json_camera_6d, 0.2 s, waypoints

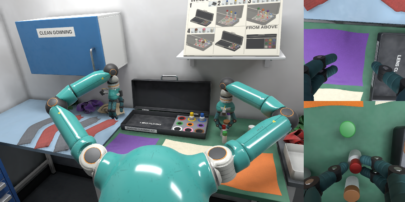R 383 131 1163, 8 90 42, -94 -7 34, 19, tips 0 -19 145, 12 17 146, -12 16 147. L -180 64 1171, 8 90 42, 33 -42 84, 59, tips 0 39 145, 12 -38 147, -12 -37 146. Base. Camera 698, -8 -91 -42
{"right": {"position": [0.383, 0.131, 1.163], "rotation": [-0.336, 0.421, -0.843, -0.938, -0.074, 0.338], "gripper": 0.019, "thumb": [0.000, -0.019, 0.145], "index": [0.012, 0.017, 0.146], "middle": [-0.012, 0.016, 0.147]}, "left": {"position": [-0.180, 0.064, 1.171], "rotation": [-0.939, -0.069, 0.337, 0.334, -0.421, 0.844], "gripper": 0.059, "thumb": [0.000, 0.039, 0.145], "index": [0.012, -0.038, 0.147], "middle": [-0.012, -0.037, 0.146]}, "base": [0.000, 0.000, 0.000]}

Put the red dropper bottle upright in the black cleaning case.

{"right": {"position": [0.383, 0.131, 1.163], "rotation": [-0.336, 0.421, -0.843, -0.938, -0.073, 0.337], "gripper": 0.011, "thumb": [0.000, -0.015, 0.145], "index": [0.012, 0.013, 0.146], "middle": [-0.012, 0.011, 0.147]}, "left": {"position": [-0.180, 0.064, 1.171], "rotation": [-0.939, -0.069, 0.337, 0.334, -0.421, 0.844], "gripper": 0.060, "thumb": [0.000, 0.039, 0.145], "index": [0.012, -0.038, 0.147], "middle": [-0.012, -0.037, 0.146]}, "base": [0.000, 0.000, 0.000]}
